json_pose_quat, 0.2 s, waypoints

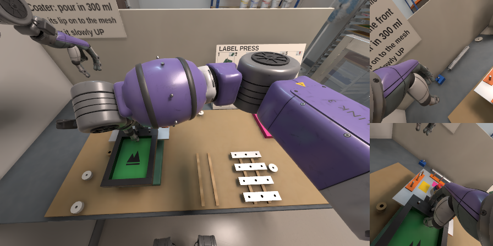R 429 144 125, -4 0 -100, 100 1 -4, 35, tips 16 22 125, 24 71 125, 7 71 125, -10 42 59. L 660 338 230, 0 0 -100, -96 26 0, 38, tips 15 -20 125, 24 -74 125, 6 -74 126, -10 -41 66. Base. Head -3 50. Camera 177 -3 463, 65 -3 -76, -4 -100 0
{"right": {"position": [0.429, 0.144, 0.125], "rotation": [0.013, -0.704, -0.710, 0.015], "gripper": 0.035, "thumb": [0.016, 0.022, 0.125], "index": [0.024, 0.071, 0.125], "middle": [0.007, 0.071, 0.125], "ring": [-0.010, 0.042, 0.059]}, "left": {"position": [0.660, 0.338, 0.230], "rotation": [0.003, -0.607, 0.795, 0.000], "gripper": 0.038, "thumb": [0.015, -0.020, 0.125], "index": [0.024, -0.074, 0.125], "middle": [0.006, -0.074, 0.126], "ring": [-0.010, -0.041, 0.066]}, "base": [0.000, 0.000, 0.000], "head": [-0.044, 0.868]}

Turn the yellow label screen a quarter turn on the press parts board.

{"right": {"position": [0.429, 0.144, 0.135], "thumb": [0.015, 0.022, 0.125], "index": [0.024, 0.072, 0.125], "middle": [0.007, 0.072, 0.125], "ring": [-0.010, 0.040, 0.065]}, "left": {"position": [0.660, 0.339, 0.230], "gripper": 0.039}}
